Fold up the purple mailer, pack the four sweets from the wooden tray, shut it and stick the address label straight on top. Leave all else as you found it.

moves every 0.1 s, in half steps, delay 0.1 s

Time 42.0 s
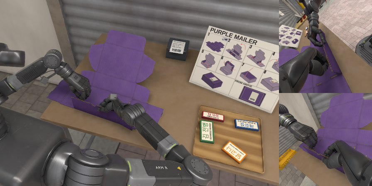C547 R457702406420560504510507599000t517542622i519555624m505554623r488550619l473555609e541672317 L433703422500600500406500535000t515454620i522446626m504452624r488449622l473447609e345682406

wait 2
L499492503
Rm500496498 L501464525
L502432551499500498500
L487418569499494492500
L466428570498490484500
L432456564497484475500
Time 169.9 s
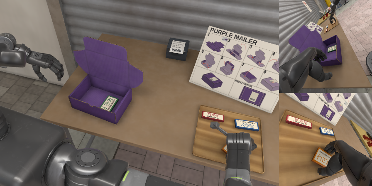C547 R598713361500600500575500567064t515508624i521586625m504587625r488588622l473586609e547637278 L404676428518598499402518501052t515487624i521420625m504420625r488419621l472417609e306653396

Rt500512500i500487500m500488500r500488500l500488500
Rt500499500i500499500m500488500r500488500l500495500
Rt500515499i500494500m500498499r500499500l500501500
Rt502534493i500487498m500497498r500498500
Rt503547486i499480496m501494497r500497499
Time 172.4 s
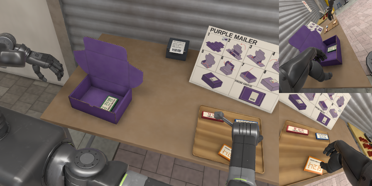C547 R598698361500600500575500567033t515523624i521570625m504571626r487571622l473574609e546635275 L404676428518598499402518501052t515487624i521420625m504420625r488419621l472417609e306653396

R494502500500496500500t500492500i500508500m500508500r500508500l500508500
R489506500500494500500t500487500i500513500m500513500r500513500l500513500
R487510500500492500500t500484500i500516500m500516500r500515500l500513500
R485510501500492500500t500487500i500513500m500512500r500513500l500509499
R487510500500492500500
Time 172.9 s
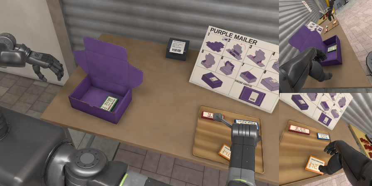C547 R596700361500600500572500570065t515508625i521587626m504587626r487587622l473589609e546635274 L404676428518598499402518501052t515487624i521420625m504420625r488419621l472417609e306653396

R487510500500492500500l500503499
R487510500500492500500
R487510500500492500500
R487508500500494500500
R487510500500494500500
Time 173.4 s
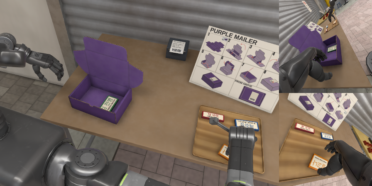C547 R593703361500600500567500574074t515502624i521591626m504591626r487592622l473593608e546635274 L404676428518598499402518501052t515487624i521420625m504420625r488419621l472417609e306653396

R487510500499492498500
R487510500500492500500
R487510500500492500500
R490514502500494500500
R494528502
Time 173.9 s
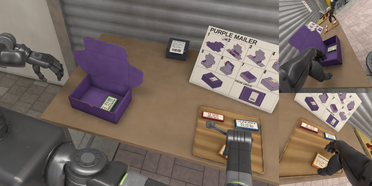C547 R590706361500600500562500578074t515502624i521591626m504591626r487592622l473593608e545635273 L404676428518598499402518501052t515487624i521420625m504420625r488419621l472417609e306653396

R499538503
R499536503
R499526503
hold
R500502500
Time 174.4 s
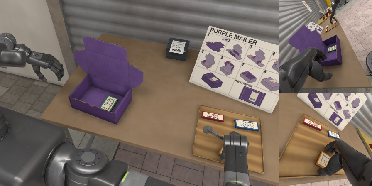C547 R590714361500600500562500579074t515502624i521591626m504591626r487592622l473593608e546636276 L404676428518598499402518501052t515487624i521420625m504420625r488419621l472417609e306653396

Rm500501500
Rt500504500i500497500m500496500r500497500l500497501
Rt500509500i500491500m500490500r500492500l500491501
Rt500512500i500489500m500488500r500489500l500489501
Rt500511500i500489500m500488500r500489500l499488500
Rt500510500i500488500m500489500r500488500l499490500
